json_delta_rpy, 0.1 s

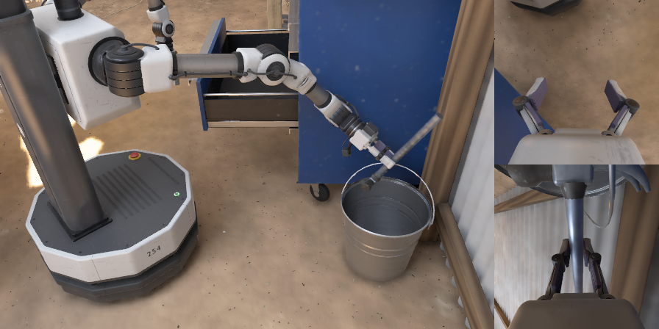R 669 -640 400, 14 -88 -46, 97 22 -12, 21. L 436 278 425, -19 -14 -97, -18 98 -10, 96. Camera -304 -1215 1237, 47 64 -61, 77 -64 -7

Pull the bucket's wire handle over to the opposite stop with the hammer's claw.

{"right": {"position": {"x": 0.9, "y": 1.7, "z": -7.9}, "rotation": {"roll": 0.0, "pitch": -0.4, "yaw": 0.3}, "grip": 0.00}}
